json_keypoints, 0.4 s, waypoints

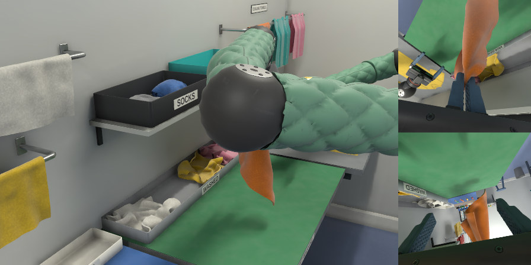R 602 -186 157, 2 86 -51, -100 5 4, 100. L 608 90 358, 17 -45 -88, 84 53 -11, 5. Base. Camera 206 1148 684, 46 -82 -34, -88 -48 -1
{"right": {"points": [599.6, -289.5, 218.1, 662.0, -189.0, 154.9, 542.6, -183.3, 159.4]}, "left": {"points": [587.8, 144.1, 463.5, 618.2, 96.9, 356.7, 597.2, 83.6, 359.5]}, "base": [0.0, 0.0, 0.000]}

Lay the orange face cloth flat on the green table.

{"right": {"points": [599.0, -285.6, 208.1, 660.8, -180.0, 153.4, 541.2, -176.5, 155.8]}, "left": {"points": [591.3, 158.5, 458.4, 615.6, 95.5, 358.5, 592.3, 88.3, 360.3]}}
